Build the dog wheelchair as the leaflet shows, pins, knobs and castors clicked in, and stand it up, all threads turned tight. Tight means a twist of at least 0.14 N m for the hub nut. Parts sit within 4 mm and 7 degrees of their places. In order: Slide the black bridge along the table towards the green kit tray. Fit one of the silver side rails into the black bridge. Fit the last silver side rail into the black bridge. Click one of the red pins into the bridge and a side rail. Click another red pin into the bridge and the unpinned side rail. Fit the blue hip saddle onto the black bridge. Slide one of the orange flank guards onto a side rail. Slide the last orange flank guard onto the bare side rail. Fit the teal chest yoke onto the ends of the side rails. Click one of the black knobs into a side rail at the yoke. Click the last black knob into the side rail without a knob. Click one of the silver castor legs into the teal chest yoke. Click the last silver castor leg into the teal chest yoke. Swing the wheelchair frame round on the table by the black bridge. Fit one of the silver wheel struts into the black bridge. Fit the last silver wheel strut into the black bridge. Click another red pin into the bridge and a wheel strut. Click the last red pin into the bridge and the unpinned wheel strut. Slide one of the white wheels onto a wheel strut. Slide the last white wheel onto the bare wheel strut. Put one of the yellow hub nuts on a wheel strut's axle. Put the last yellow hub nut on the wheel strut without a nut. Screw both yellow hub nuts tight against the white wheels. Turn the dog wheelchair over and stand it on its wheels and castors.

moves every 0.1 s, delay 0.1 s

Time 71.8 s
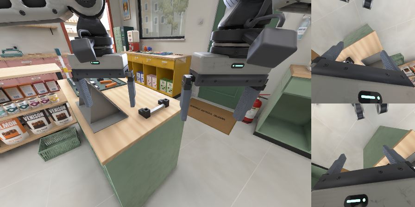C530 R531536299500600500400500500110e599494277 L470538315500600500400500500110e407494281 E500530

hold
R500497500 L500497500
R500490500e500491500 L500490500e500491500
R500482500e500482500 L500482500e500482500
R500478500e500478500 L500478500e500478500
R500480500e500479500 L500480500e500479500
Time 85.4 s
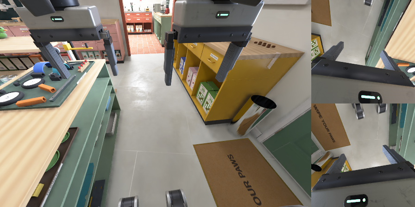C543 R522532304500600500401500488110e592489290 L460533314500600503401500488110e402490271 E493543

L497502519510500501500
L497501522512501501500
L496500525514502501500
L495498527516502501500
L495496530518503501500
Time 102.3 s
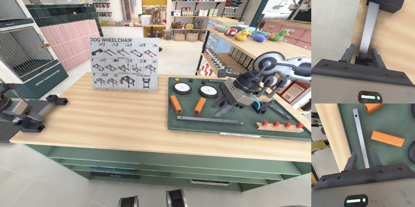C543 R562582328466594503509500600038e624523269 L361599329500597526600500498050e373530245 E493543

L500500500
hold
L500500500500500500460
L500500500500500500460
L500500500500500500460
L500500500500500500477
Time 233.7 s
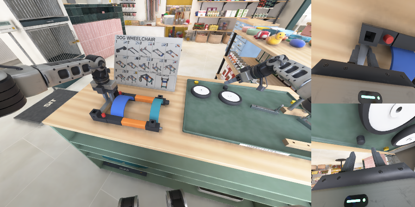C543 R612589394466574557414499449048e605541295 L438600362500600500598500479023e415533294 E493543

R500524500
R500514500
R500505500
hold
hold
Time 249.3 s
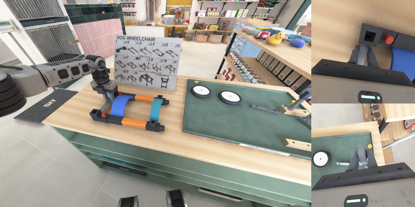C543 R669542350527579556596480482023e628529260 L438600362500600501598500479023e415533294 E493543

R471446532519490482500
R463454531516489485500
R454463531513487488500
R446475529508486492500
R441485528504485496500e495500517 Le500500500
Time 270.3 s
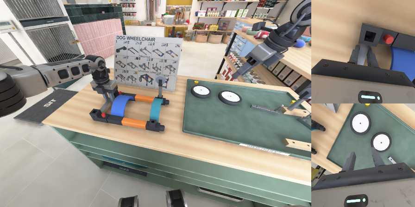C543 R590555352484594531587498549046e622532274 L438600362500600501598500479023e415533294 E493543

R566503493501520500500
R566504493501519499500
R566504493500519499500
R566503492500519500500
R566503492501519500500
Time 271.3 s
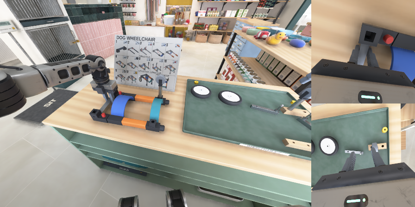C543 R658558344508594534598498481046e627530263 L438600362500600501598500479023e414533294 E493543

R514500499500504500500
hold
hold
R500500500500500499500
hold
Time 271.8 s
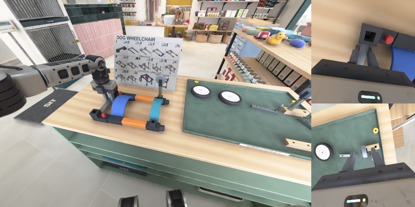C543 R666558344511594534596498474046e626530266 L438600362500600501598500479023e415533294 E493543

hold
R500508501500500501500
R500517501
R501526500500499501500
R501531500500499502500
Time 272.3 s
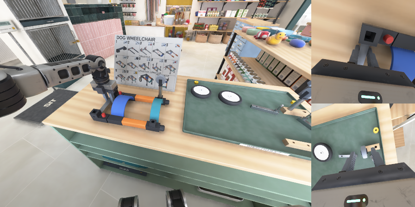C543 R666562344511594534596499474046e626531265 L438600362500600501598500479023e414533294 E493543

R500530500
R500524500
R500513500
hold
hold
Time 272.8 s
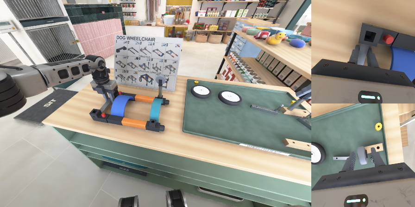C543 R666575344509594534597500474046e627533263 L438600362500600501598500479023e414533294 E493543

hold
R500500500500500500460
R500500500500500500460
R500500500500500500469
hold
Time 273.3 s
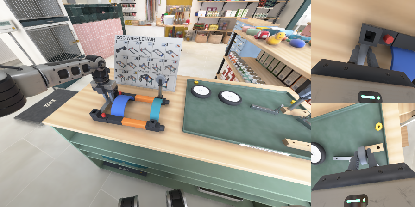C543 R666575344509594534597500474023e627533263 L438600362500600501598500479023e415533294 E493543

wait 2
R500498500
R500494500
R499488500
R499482500
R495477503500499500500
R487474507500497500500
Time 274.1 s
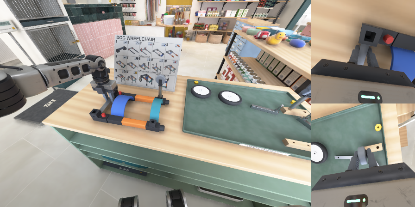C543 R666570344509594534597500474023e627532263 L438600362500600501598500479023e414533294 E493543

R473479514500493500500
R457488523500489500500e498498509
R447495527500487500500e497499510
R442497526500487500500
R440498521500486500500
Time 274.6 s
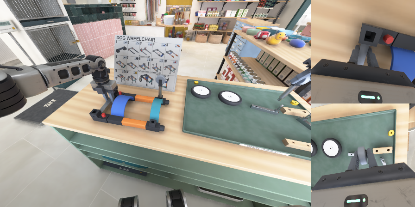C543 R649562353504594535599500489023e625531268 L438600362500600501598500479023e415533294 E493543

R439497516500485500500
R438497511500485500500
R437497508500485501500
R437497507500485501500
R437497506500485501500
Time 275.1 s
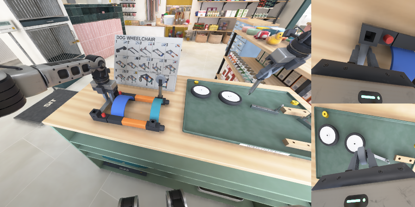C543 R616560361495594535599499516023e622533274 L438600362500600501598500479023e415533294 E493543

R437497506500485500500
R437497506500486500500
R437497504500485500500e484500524
R437496502500485500500e483499523
R438496496500484500500e483500521
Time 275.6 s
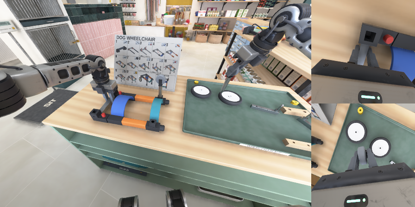C543 R582558363486594532591499542023e616534284 L438600362500600501598500479023e414533294 E493543

R439497488500484501500e484500519
R440497481500484501500
R442496476500483500500
R443496473499483500500
R443496472499483500500
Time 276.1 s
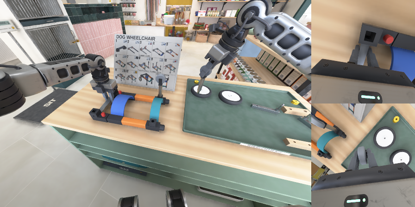C543 R549556356477594526574499567023e607534294 L438599362500600501598500479023e414533294 E493543

R443497472500483500500
R444497472500483501500
R445496469500483501500
R447496466500483500500
R451496462500482500500
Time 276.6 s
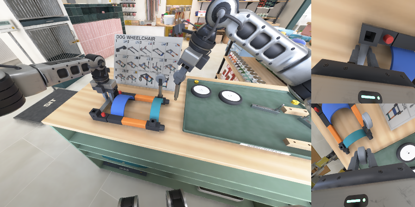C543 R519554340470594517549500587023e595534304 L438599362500600501598500479023e414533294 E493543

R456496458499482500500
R465501462499485500500
R475510472500489501500
R486518483500494501500
R494520493
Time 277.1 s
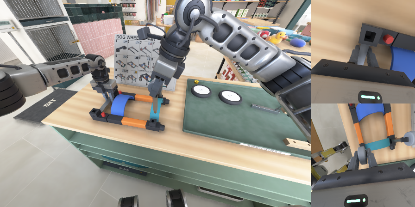C543 R498555321467594508523499597023e581534310 L438599362500600501598500479023e415533294 E493543

R499515499
R501508500
hold
hold
hold
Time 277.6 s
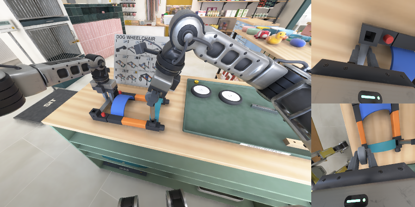C543 R497561319466594508521500598023e582537310 L438599362500600501598500479023e414533294 E493543

R500503501499499500500
R501507502499499501500
R501509502
R501508500
R500507500
R500506500
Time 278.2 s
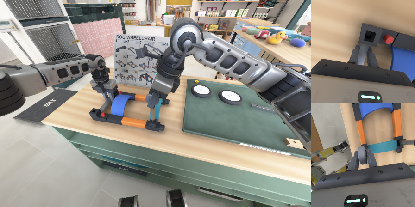C543 R497564320465594506520501598023e583539309 L438599362500600501598500479023e414533294 E493543

hold
R500501500
hold
hold
R500503500
R500507500
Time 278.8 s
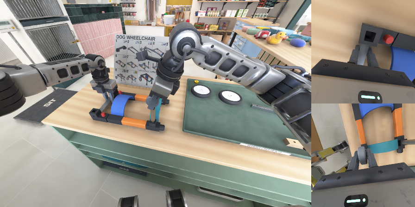C543 R497566320465594507520501598023e583540309 L438599362500600501598500479023e414533294 E493543

R500510500
R500510500
R500511500
R500514500
R500514501
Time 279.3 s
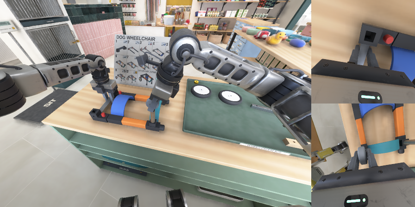C543 R497568320465593507520500598023e584542309 L438599362500600501598500479023e414533295 E493543

R501513501
R501508501
R501503501
R501497501
R501493501
R500493500
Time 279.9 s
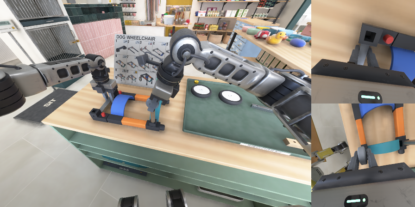C543 R497568320464593507520500598023e584542308 L438599362500600501598500479023e414533294 E493543

R500495500
R501497500
hold
hold
R501501500
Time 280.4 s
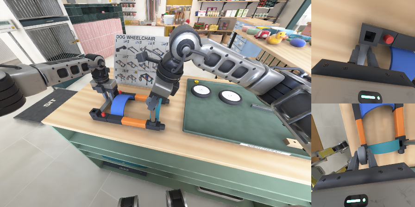C543 R497567320465593506520502598023e583541309 L438599362501600500598499480023e415533294 E493543

R501503500
hold
hold
hold
R500500500501500499514
hold
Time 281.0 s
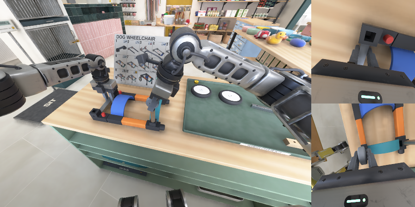C543 R497568320465593506520501598023e583542309 L438599362500600501598500479023e414533294 E493543

hold
hold
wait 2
R501498500
R501494500
R502486500
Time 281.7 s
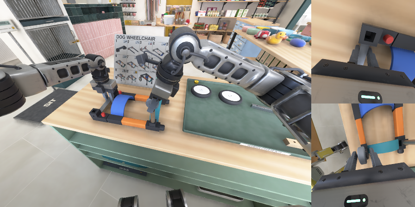C543 R497567320465594507520500598037e583541309 L438599362500600501598500479023e414533294 E493543

R502479499
R503474499
R503472499
R509475502500501499500
R518480507502502498500
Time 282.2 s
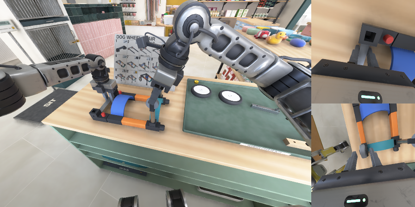C543 R498556319465594507520500598037e582535310 L438599362500600501598500479023e414533294 E493543

R528489511503502497500
R534498514504502496500
R537505516505503495500
R538507516505503495500
R538507517505503495500
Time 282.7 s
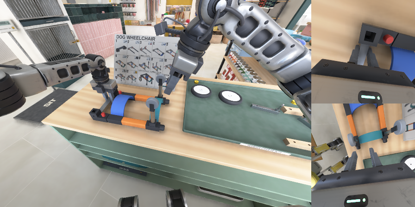C543 R513552325471595514524493597037e592532305 L438599362500600501598500479023e414533294 E493543

R538506517505503495500
R538506516505502495500
R539506516505502495500
R538506517505503495500
R538506517505503496500
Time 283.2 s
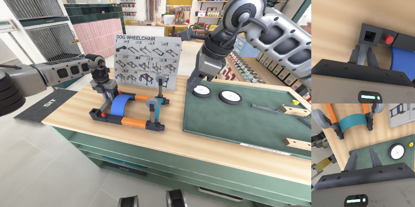C543 R534555334481595524527482594037e605533296 L438599362500600501598500479023e414533294 E493543

R538506516505503496500
R539505516505503495500e518497480
R537505516505503495500
R537505516505503495500
R532505514504503496500
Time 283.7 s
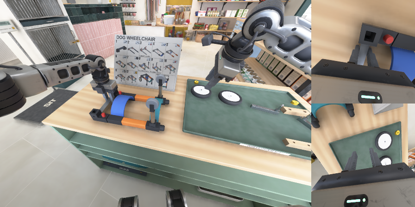C543 R554559343490594534530471591037e614534286 L438600362500600501598500479023e415533294 E493543

R523503510503502497500
R513502505
hold
hold
hold
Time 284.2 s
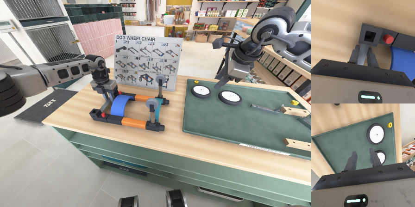C543 R565560348495592538531465588037e618534281 L438600362500600501598500479023e414533294 E493543

hold
L499500499
R500500500 L497500498499499500500 B500500498
R502500499 L495500498 B500500494
R506500498500501500500 L495500497499499500500 B500500489
R508500496500502500500 L494500497499499500500 B500500485
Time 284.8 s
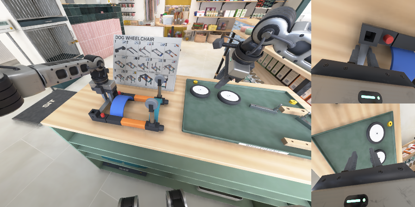C543 R565560347495592538531465588037e618534282 L436600362500600501598500480023e413533294 E493543

R508500496500502500500 L492500495499498500500 B500500482
R507500496500502500500 L489500494499497500500 B500500480
R505500497 L487500493499497500500 B500500480
R503500498 L485500492499497500500 B500500480
R501500500 L484500491499497500500 B500500481
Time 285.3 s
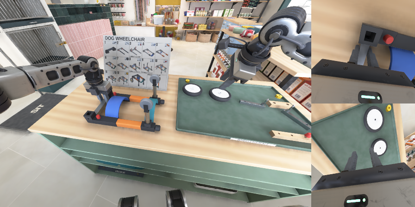C543 R569560345496592538534465587037e620534279 L431600359500600501599500484023e408533291 E493543

R499500501 L485500491499496500500 B500500484
R497501502 L486500491499496500500 B500500488
R494500503500499500500 L486500491499497500500 B500500492
R493500504500498500500 L487500493500498500500 B500500496
R492500504 L490500494500498500500
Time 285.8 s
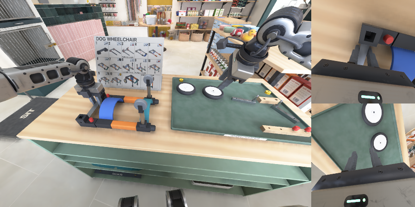C543 R568560346496592538534465588037e619534279 L423600355500600501599500490023e401532287 E493543

R493500503500499499500 L492500496
R495500502500499499500 L495500497
R498500502500499500500 L496500498499500500500
R499500501
hold
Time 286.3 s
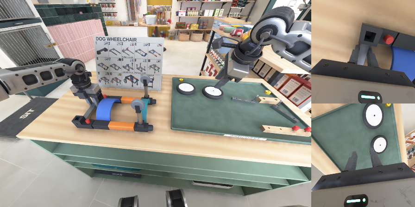C543 R565560348495592538531465588037e618534282 L420600352500600500600500492023e399532285 E493543

hold
R500500500 L503500501500503500500
L507500503500507500500
L512500506500513500500
L516500507500516500500
L518500507500518500500
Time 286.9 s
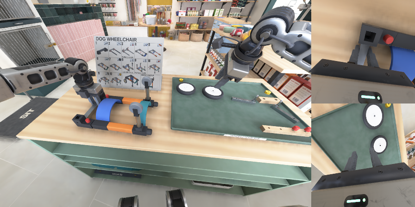C543 R565560348495592538531465588037e618534282 L423600354500600501598500480023e401532286 E493543

L519500508500519500500
L520500508500519500500
L521500507500518500500
L523500506500518500500
L526500506500518500500
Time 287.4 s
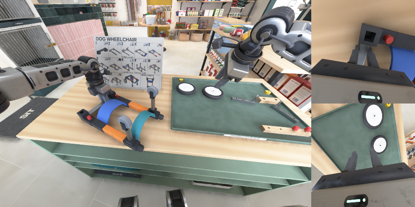C543 R565560348495592538531465588037e618534282 L434600358500600500586500449023e408533291 E493543

L529500505500518500500
L531500504500518500500
L534500503500518500500
L536500503500517500500
L536500502500516500500
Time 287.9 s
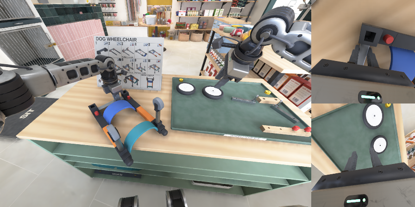C543 R565560348495592538531465588037e618534282 L450600361500600500564500423023e418534296 E493543

L536500502500515500500
L535500501500514500500
L534500501500513500500
L534500501500513500500
L534500501500513500500
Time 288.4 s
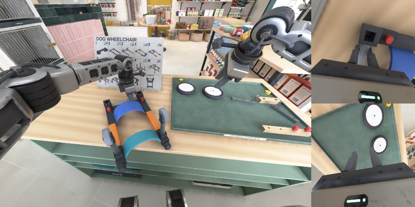C543 R565560348495592538531465588037e618534282 L469600362500600500541500409023e431535300 E493543

L533500500500512500500
L530500500500511500500
L523500500500509500500
L515500500500506500500
hold
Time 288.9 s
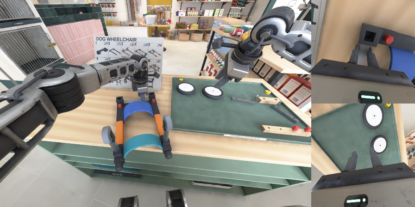C543 R565560348495592538531465588037e618534282 L484600362500600500521500402023e445536301 E493543

L502500500
hold
hold
R506502500499502500500 L500500501500500500521
R514503499498504501500
R527507498497508501500 L500500500
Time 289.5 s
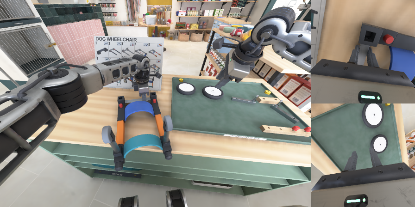C543 R566561348496593537533466588037e618534281 L485600362500600500520500402038e447536301 E493543

R539509497496512502500
R551512496494516503500 L500495500
R559515495493518503500 L500490501
R563516495493519502500 L500482500
R564515494493520502500 L498475499
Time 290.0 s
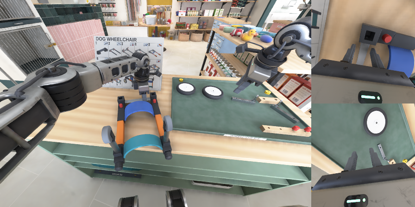C543 R588566346500596530554475581037e624534270 L485598362501600500520500402044e447535301 E493543

R564515494492520503500 L491468497501499500500
R563515495492519503500 L482467493503497500500
R559515495493518502500 L468472487505495500500
R557514495494518502500 L457479482506494500500
R558514495493519502500 L449483479507493499500
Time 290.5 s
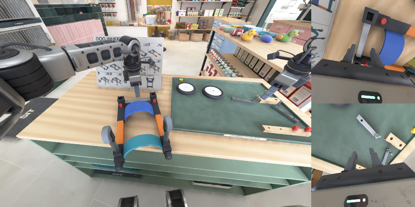C543 R625575343503599514582490556037e626533264 L475582358500600506525506403044e432526300 E493543

R560515495493519502500 L447483478508493499500
R555513496493517502500 L445483477508492499500e441487467
R547511497495514502500 L445482476508492500500
R532508498496510501500 L445482477507492500500
R520505499497507500500 L445483477507493499500
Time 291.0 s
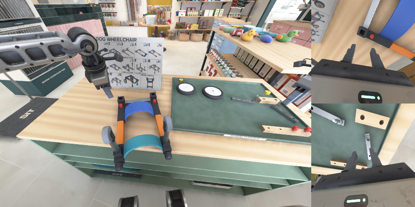C543 R653582340499600502596500529037e622535274 L447572346499598522538520410044e399519284 E493543

R509502501 L444483477508493499500
L445482477508492500500
L450483479507493500500
L457486482506494500500
L469491487504496500500
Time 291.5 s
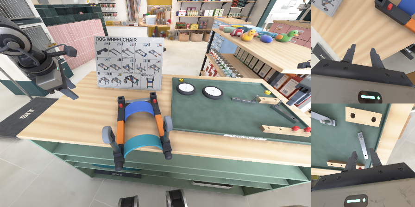C543 R657583340500600500597500525037e619535279 L419563334497593535549532419044e379520259 E493543

L480494492503497500500
L490497497
hold
hold
hold
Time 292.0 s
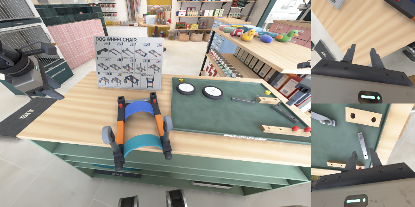C543 R657583340500600500597500525037e619535279 L411561331496592539552535422044e375522249 E493543

R500507500
R500516500
R501525500
R500530501
R500530501
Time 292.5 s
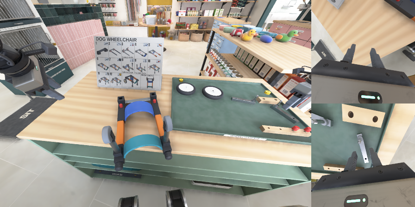C543 R657591340500600500597500525037e619537279 L411561331496592539552535422044e375522250 E493543

R500524500
R500513499
R500504500
hold
R500500500
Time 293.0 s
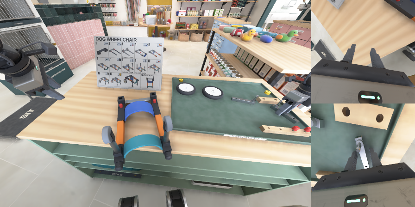C543 R657599340500600500597500525037e618541280 L411561331496592539552535422044e375522250 E493543

R500500500500500500463 L499500499500500500493
L496502498499498500500
L490504495497494499500
L481509491495489497500
R500498500 L472513487492485496500
